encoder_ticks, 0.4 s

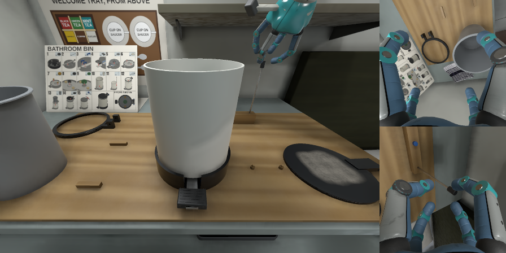R joints 84 57 -73 102 64 -73 112, 585 -210 247, 58 1 -81, 58 -70 41, 38, tips 0 -26 123, 26 0 123, 0 26 123, -26 0 123. L joints 98 75 -61 111 -74 99 -95, 424 269 385, 22 0 -98, -89 -42 -20, 116, tips 0 64 123, 65 0 123, 0 -65 123, -65 0 123. Torso joints 516. Base. Head 0 32. Camera 166 0 273, 85 0 -52, 0 -100 0
3005,2695,1222,3204,2775,1222,3322,38,0,-26,123,26,0,123,0,26,123,-26,0,123,3158,2898,1351,3310,1201,3176,972,116,0,64,123,65,0,123,0,-65,123,-65,0,123,516,0,0,2048,2048,2407

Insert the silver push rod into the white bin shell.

2990,2706,1223,3189,2765,1242,3309,38,0,-26,123,26,0,123,0,26,123,-26,0,123,3158,2898,1351,3310,1200,3177,972,116,0,64,123,65,0,123,0,-65,123,-65,0,123,516,0,0,2048,2048,2407
